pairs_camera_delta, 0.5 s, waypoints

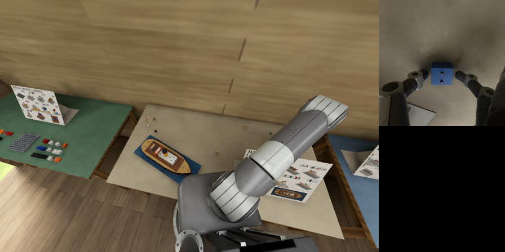R 692 166 974, 4 56 82, 96 -26 14, 57, tips 0 -41 176, 30 125 157, 0 40 178, -30 125 156. Base. Camera 926, 0 -57 -82

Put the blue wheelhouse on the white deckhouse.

position x=+0 y=+0 z=+0 rotation rx=+0.0 ry=+0.1 rz=+0.1 grip=-17 thumb thumb_x=+0 thumb_y=+7 thumb_z=+0 index index_x=+0 index_y=+0 index_z=+0 middle middle_x=+0 middle_y=-6 middle_z=+0 ring ring_x=+0 ring_y=+0 ring_z=+0 | base forward=+0 left=+0 turn_left=+0.0
